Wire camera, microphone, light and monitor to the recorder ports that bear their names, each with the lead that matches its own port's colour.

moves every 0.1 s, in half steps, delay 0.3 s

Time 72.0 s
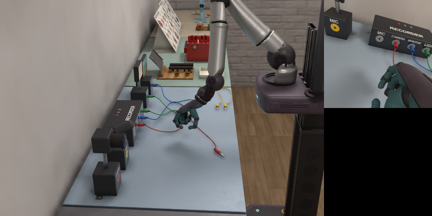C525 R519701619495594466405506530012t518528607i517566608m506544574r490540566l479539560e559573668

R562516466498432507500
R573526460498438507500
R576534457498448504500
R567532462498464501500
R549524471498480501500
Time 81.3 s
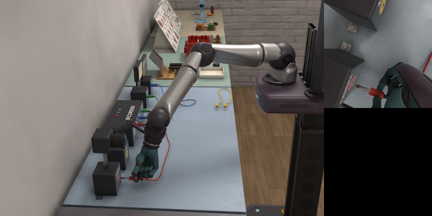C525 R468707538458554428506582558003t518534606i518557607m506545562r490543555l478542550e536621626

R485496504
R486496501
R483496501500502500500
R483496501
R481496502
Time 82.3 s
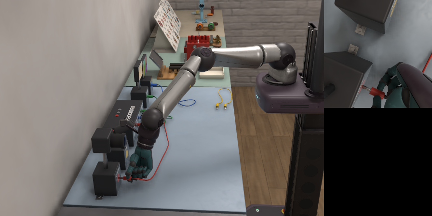C525 R463707538458555428507581558003t518534606i518558607m506545562r490543555l478542550e536625624

Rt503515492i503485491
hold
R491496505i501484490
R487496506
R484496505
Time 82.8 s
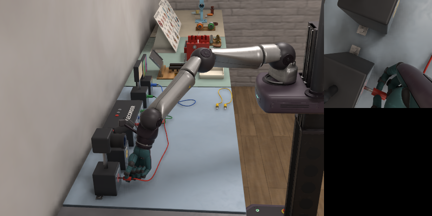C525 R462707539457554427507582557002t518535605i520558608m506545562r490543555l478542550e536626624

R481496508
hold
hold
hold
hold
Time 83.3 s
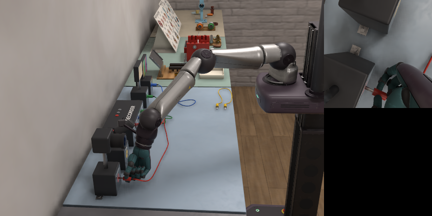C525 R461707539458554427507582557001t517535605i520557607m506545562r490543555l478542550e536627623

Rt505514493i502485491
R494496502t502507497i500492496
R503498500t500499500i501500500
R506498501t500498500i500502500
R508498501i501501500
R520496499
R533494499
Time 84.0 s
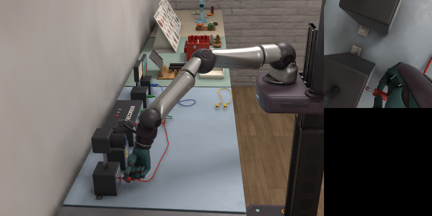C525 R461707539457554428507582557002t516535605i519558607m506545562r490543555l478542550e536627623

R538494500
R532492502
R522496503
Rt501500501i500501500m500499504r500499504l500500502
Ri499502500m500499506l500499504
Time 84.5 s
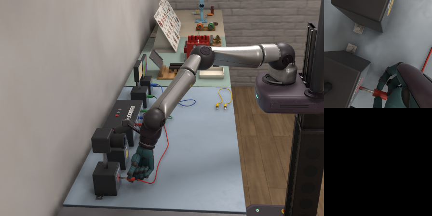C525 R465707538457554428506582557005t516533605i519560608m506545562r490543555l478542550e536623625

Rm500500506r500498507l500498504
Rm500500506r500499503l501497506
Ri499500500m500500505r500500502l501498504
Rm500499505r500500502l501499503
R503496500l500500502
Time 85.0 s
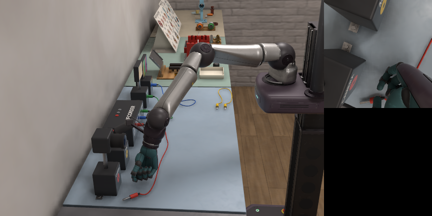C525 R467706538457554428506582557005t517533606i519561607m506544568r490541560l478541554e536621626

Rr500500502
Rr500500502l500500501
R501496502
hold
Rr500499501
hold
Rt500495500i499504500
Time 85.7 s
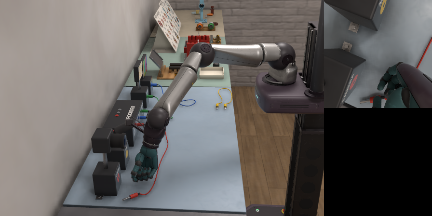C525 R467706538457554428506582557005t517533606i518561608m506543574r490541565l478539560e536621626

hold
Rt500496501
Ri500501500
hold
R505496503
R511492507
R518484513
R539468517
